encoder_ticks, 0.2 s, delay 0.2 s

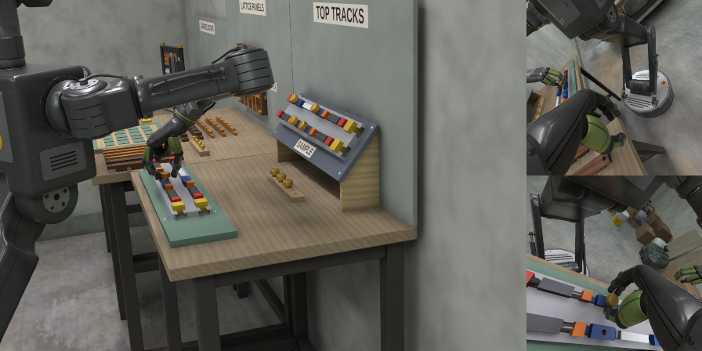R joints 101 41 -109 110 131 -62 -76, 342 -88 68, 0 0 -100, -64 77 0, 25, tips 15 28 124, 24 67 125, 6 69 125, -10 41 58, -22 41 52. L joints 87 62 -91 86 124 -97 -106, 404 321 65, 0 0 -100, 66 75 0, 30, tips 15 -24 124, 24 -69 125, 6 -70 125, -10 -40 66, -21 -39 60. Torso joints 384. Base. Camera -781 -1276 516, 75 59 -28, 60 -80 -6
3200,2515,802,3300,3537,1338,1180,25,15,28,124,24,67,125,6,69,125,-10,41,58,-22,41,52,3036,2751,1012,3024,3460,943,840,30,15,-24,124,24,-69,125,6,-70,125,-10,-40,66,-21,-39,60,384,0,0,2048

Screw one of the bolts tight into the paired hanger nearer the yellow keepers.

3174,2334,840,3165,3540,1020,761,29,15,25,124,24,69,125,6,69,125,-10,40,64,-21,40,56,3039,2754,1013,3027,3461,941,842,30,15,-24,124,24,-69,125,6,-70,125,-10,-40,66,-21,-39,60,382,0,0,2048
